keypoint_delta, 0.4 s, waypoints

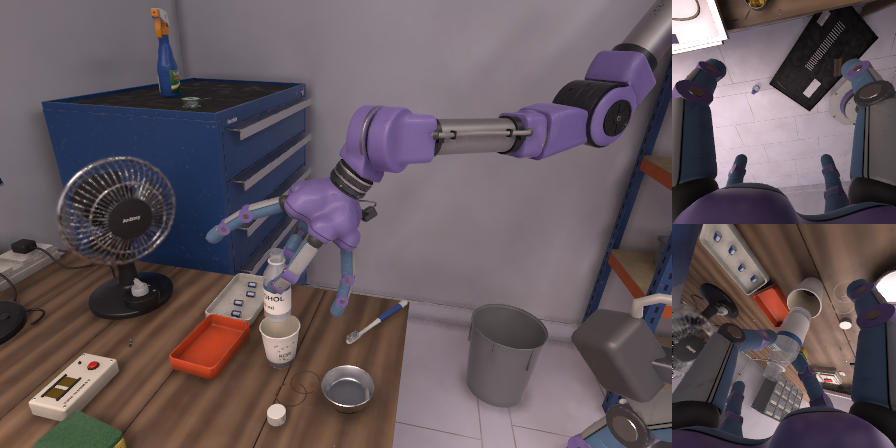R -83 349 570, -56 83 1, -1 0 -100, 36, tips 0 -27 178, 115 0 177, 0 28 178, -116 0 176. L 199 240 69, 0 100 0, -38 0 93, 195, tips 0 110 179, 110 0 179, 0 -110 179, -110 0 179. Camera 1132, 1 41 91, 100 -2 0

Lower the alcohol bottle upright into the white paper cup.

R498505502504501489504503519t500514493i501500500m500479489r500500500 L500500500
